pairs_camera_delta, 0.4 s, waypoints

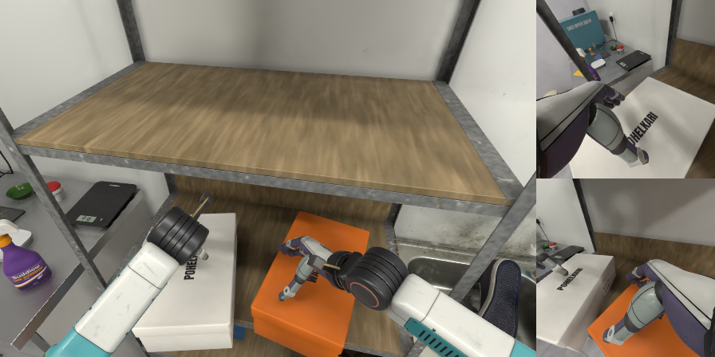R 33 193 626, -65 59 48, 3 -62 79, 93, tips 14 -10 122, 21 103 119, 4 105 123, -13 106 120, -28 101 99. L -195 159 666, 20 52 83, 93 17 -33, 93, tips 15 10 122, 21 -104 119, 4 -105 123, -12 -106 119, -28 -102 98. Camera 720, 0 -78 -62

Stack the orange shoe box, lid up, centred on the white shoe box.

R: position x=+46 y=+14 z=-19 rotation rx=+3.2 ry=+1.6 rz=+12.0 thumb thumb_x=+0 thumb_y=+0 thumb_z=+0 ring ring_x=+0 ring_y=+0 ring_z=+0 little little_x=+0 little_y=+1 little_z=+0 | L: position x=+47 y=-10 z=+8 rotation rx=-4.5 ry=+19.2 rz=+16.9 thumb thumb_x=+0 thumb_y=-1 thumb_z=-1 index index_x=+0 index_y=+0 index_z=+0 ring ring_x=+0 ring_y=+0 ring_z=+0 little little_x=+0 little_y=+0 little_z=+0
